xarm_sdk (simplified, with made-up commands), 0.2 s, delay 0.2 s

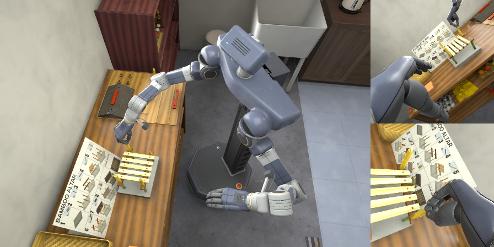R 597 -82 230, 1 1 -100, 96 26 1, 0, tips 15 41 124, 23 49 124, 6 51 124, -10 41 60, -22 40 54. L 311 409 395, 19 -15 -97, -77 60 -24, 96, tips 15 12 123, 21 -106 124, 4 -106 125, -13 -107 122, -28 -104 102. Base. Camera 550 594 1374, -20 -49 -85, -92 38 0
right.set_servo_cartesian([597.2, -81.8, 230.1, 179.3, -0.1, 105.2])
right.set_gripper_position(0)
right.move_thumb(14.8, 41.3, 124.1)
right.move_index(22.8, 48.6, 124.1)
right.move_middle(6.0, 50.8, 124.2)
right.move_ring(-9.7, 41.3, 59.7)
right.move_little(-21.5, 40.3, 53.9)
left.set_servo_cartesian([311.4, 409.4, 395.2, -166.1, -0.1, -127.9])
left.set_gripper_position(850)
left.move_thumb(15.1, 12.0, 123.1)
left.move_index(21.1, -105.7, 124.2)
left.move_middle(4.0, -106.2, 125.3)
left.move_ring(-12.5, -106.9, 121.5)
left.move_little(-28.1, -104.4, 102.2)
base.move(0.0, 0.0, 0.0)

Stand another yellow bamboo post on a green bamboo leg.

right.set_servo_cartesian([594.3, -83.3, 229.3, 180.1, 0.0, 105.1])
right.move_thumb(15.9, 46.9, 122.4)
right.move_index(22.6, 49.1, 124.3)
right.move_middle(6.3, 50.3, 124.2)
right.move_ring(-9.7, 42.2, 59.1)
right.move_little(-21.1, 40.1, 54.2)
left.set_servo_cartesian([313.0, 409.4, 394.8, -166.1, -0.1, -127.9])
